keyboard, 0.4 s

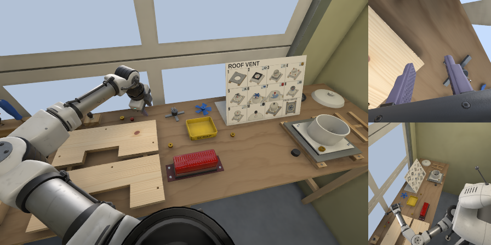R -172 498 554, 9 94 33, 22 -34 91, 44. Base. Camera 604, 0 73 68, 100 0 0

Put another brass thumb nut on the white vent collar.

> a105 f14 w21 k12 q2 j3
